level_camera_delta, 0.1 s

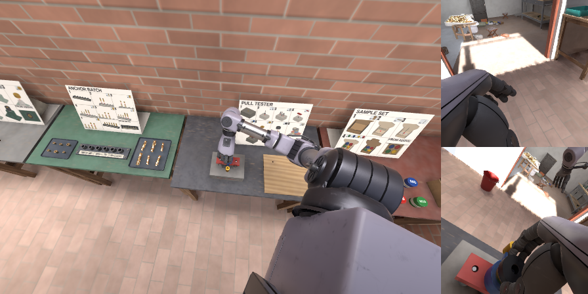R 46 768 338, 1 100 0, -19 0 -98, 36, tips 14 23 124, 23 73 125, 5 75 125, -13 69 122, -33 70 109. L -229 767 -306, -49 86 16, 18 -7 98, 96, tips 15 12 123, 26 -105 124, 5 -106 125, -16 -106 122, -40 -102 103. Base. Head -59 63. Camera 1748, 0 89 45, 100 0 0

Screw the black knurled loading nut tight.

R500501499501553500485t503516496i499489498m500493499r500499500l500499500 L500500500 B500500500 E500500
